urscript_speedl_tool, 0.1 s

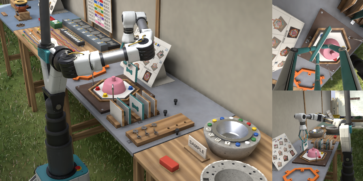R -50 958 2156, -1 100 -1, -85 -1 -52, 21, tips 0 -11 200, 18 9 199, -17 9 198. Base. Camera 1138, 0 47 88, 100 1 0

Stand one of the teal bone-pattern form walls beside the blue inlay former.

speedl(in_tool([-0.032, -0.021, 0.082, 0.00, 0.00, 0.00]), a=5)
rq_move(246)
set_thumb([0.000, 0.000, 0.000])
set_index([0.000, 0.000, 0.000])
set_middle([0.000, 0.000, 0.000])
set_base([0.000, 0.000, 0.00])
